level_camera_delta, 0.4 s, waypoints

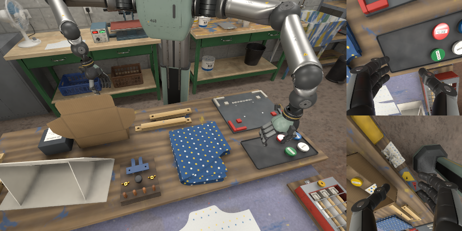R -416 568 789, 17 98 -5, 27 0 96, 62, tips 0 -41 145, 23 39 147, 0 39 147, -23 39 147. L 433 599 443, -1 100 -1, 100 1 -10, 65, tips 0 42 145, 23 -40 147, 0 -41 146, -23 -40 146. Base. Camera 717, -1 71 71, 100 1 0

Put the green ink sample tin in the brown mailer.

R500500500500500500499t500500500i500500500m500500500r500500500 L500500500500500500501t500500500i500500500m500500501r500500501 B470591501
